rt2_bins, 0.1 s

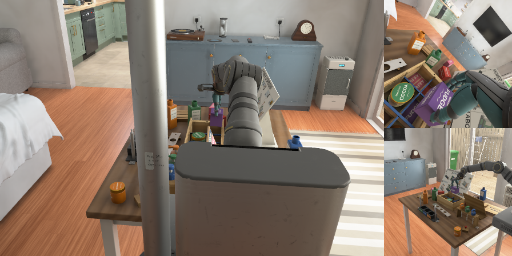R 697 58 184, 0 1 -100, 100 -1 0, 61, tips 13 1 105, 17 75 106, 4 75 106. Base. Camera -500 57 692, 89 8 -44, 9 -100 1

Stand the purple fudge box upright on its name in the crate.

0 128 128 120 128 128 128 110 128 128 128 128 128 128 128 128 128 128 128 128
